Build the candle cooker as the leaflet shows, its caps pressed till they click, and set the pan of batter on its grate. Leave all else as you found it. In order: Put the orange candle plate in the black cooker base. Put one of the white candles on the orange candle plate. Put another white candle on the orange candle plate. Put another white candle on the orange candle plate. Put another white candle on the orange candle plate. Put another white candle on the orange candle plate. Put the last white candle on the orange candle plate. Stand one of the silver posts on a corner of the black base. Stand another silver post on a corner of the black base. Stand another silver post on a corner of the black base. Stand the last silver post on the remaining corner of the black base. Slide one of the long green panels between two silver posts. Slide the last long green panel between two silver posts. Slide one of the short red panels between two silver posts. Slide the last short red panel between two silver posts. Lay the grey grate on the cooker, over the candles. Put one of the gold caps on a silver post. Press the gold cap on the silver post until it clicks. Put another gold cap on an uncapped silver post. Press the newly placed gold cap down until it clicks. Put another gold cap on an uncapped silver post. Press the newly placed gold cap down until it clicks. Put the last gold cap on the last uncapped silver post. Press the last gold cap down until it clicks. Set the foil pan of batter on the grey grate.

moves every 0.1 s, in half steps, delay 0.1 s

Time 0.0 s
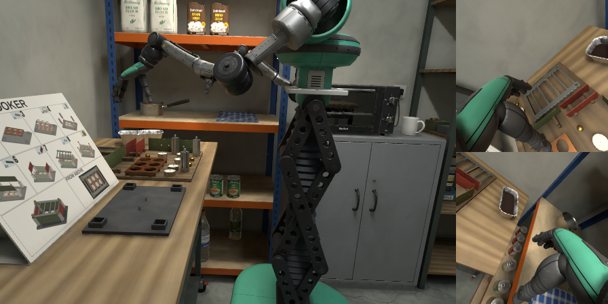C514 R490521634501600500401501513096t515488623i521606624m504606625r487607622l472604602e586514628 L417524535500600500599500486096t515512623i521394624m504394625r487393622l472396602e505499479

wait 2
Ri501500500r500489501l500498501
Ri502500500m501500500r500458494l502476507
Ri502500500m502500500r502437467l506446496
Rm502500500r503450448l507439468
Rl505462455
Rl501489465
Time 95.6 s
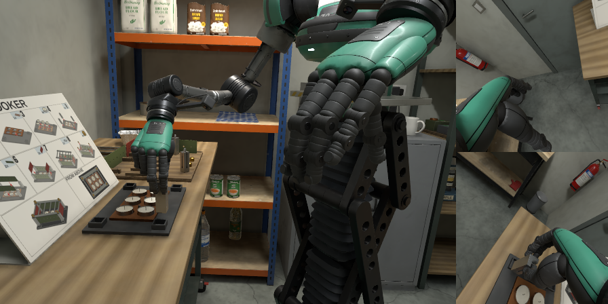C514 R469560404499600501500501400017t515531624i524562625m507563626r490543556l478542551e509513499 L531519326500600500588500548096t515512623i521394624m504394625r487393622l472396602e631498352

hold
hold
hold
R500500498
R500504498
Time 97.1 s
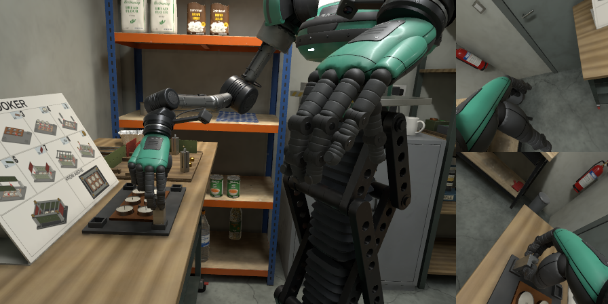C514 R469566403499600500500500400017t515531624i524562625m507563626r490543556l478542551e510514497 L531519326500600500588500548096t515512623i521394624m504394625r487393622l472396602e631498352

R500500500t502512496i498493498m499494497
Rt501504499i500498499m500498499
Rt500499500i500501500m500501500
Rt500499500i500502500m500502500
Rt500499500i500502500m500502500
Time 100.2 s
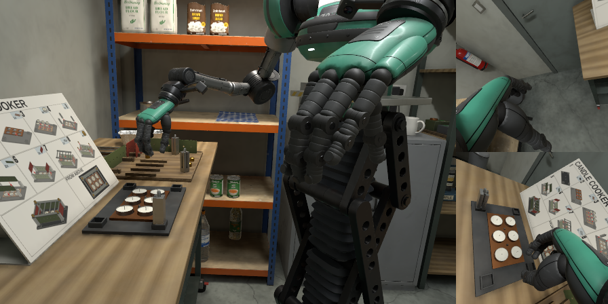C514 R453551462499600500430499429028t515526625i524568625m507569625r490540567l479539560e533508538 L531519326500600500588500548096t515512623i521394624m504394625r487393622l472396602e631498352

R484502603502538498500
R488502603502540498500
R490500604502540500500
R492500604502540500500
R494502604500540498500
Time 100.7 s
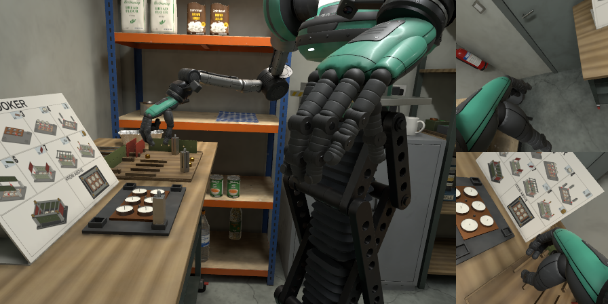C514 R450551490499600501409500458028t515526625i524568625m507569625r490540567l479539560e546506543 L531519326500600500588500548096t515512623i521394624m504394625r487393622l472396602e631498352

R498502605500540498500
R500502605502538500500
R500502605502538500500
R502500605502540498500
R504500603502540498500
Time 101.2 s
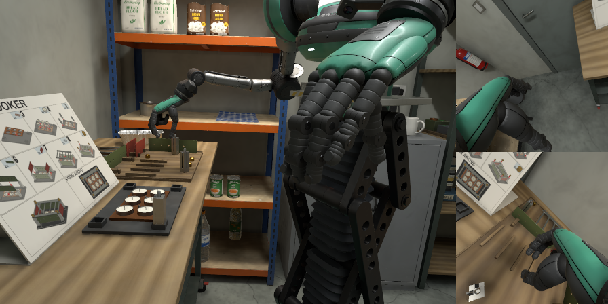C514 R449551519500600501400500494028t515526625i524568625m507569625r490540567l479539560e555505542 L531519326500600500588500548096t515512623i521394624m504394625r487393622l472396602e631498352

R504502603502540500500
R504502605500538500500
R504502603500538500500
R503506599502538498500
R502512589502534498500
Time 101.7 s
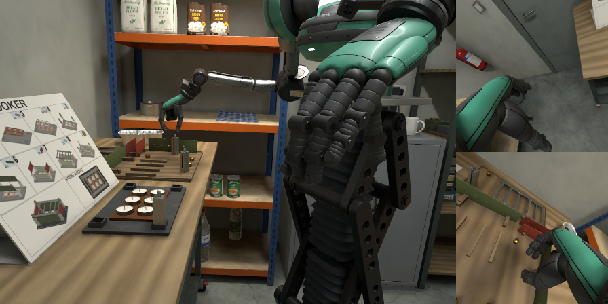C514 R450552547501600501405500530028t515526625i524568625m507569625r490540567l479539560e557507540 L531519326500600500588500548096t515512623i521394624m504394625r487393622l472396602e631498352

R502522565502524500500
R501526538502516500500
R500518518
hold
hold
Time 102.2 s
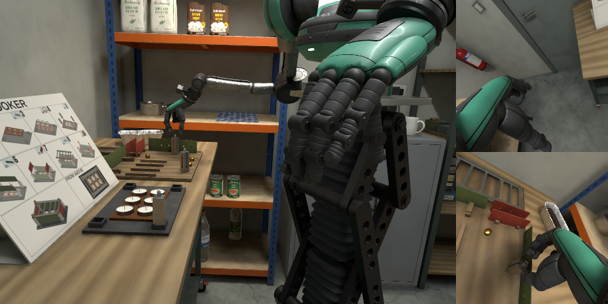C514 R450557560502600502411501545028t515526625i524568625m507569625r490540567l479539560e556508539 L531519326500600500588500548096t515512623i521394624m504394625r487393622l472396602e631498352

R500500498
R500514498500498500500
R500530498500496502500
R500534500
R500530500
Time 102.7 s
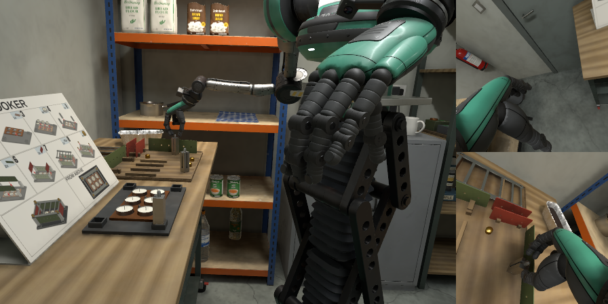C514 R451561559501600502410500543028t515526625i524568625m507569625r490540567l479539560e556509538 L531519326500600500588500548096t515512623i521394624m504394625r487393622l472396602e631498352

R498518500
hold
R500500498
Rt500504500i500498500m500497500
Rt500506500i500496500m500495500
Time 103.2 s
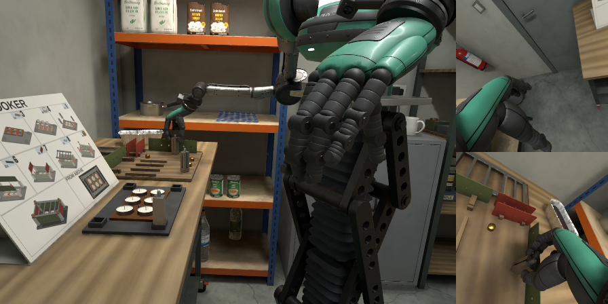C514 R450564559501600502410500543027t515526625i524568625m507568625r490540567l479539560e556509537 L531519326500600500588500548096t515512623i521394624m504394625r487393622l472396602e631498352

Rm500495500
Rt500505500i500496500m500495500
Rt500501499i500501500m500499499
Rt500508497i500498499m499497498r500500498l500500499
Rt501514495i499495498m499494497r500500497l500500497
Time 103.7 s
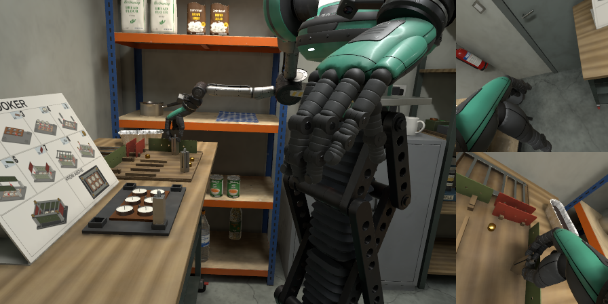C514 R450564559501600502410500543020t515530625i524565625m507564625r490540567l479539560e556509537 L531519326500600500588500548096t515512623i521394624m504394625r487393622l472396602e631498352

Rt501517495i499492498m499492497r500500497l501500497
Rm500491497r500500497
Rr500500497l501501497
Rr500500497
Rr500500497l500500498
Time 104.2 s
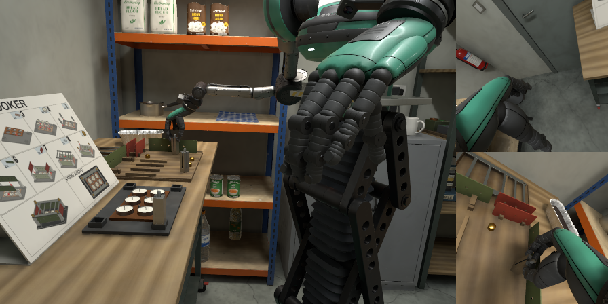C514 R450564559501600502410500543017t516532624i524564625m506564625r490540562l479540556e556509537 L531519326500600500588500548096t515512623i521394624m504394625r487393622l472396602e631498352

Rr500500497l500500498
R500496500
R500476500r500501497l500501498
R501454496
R505436478500496500500
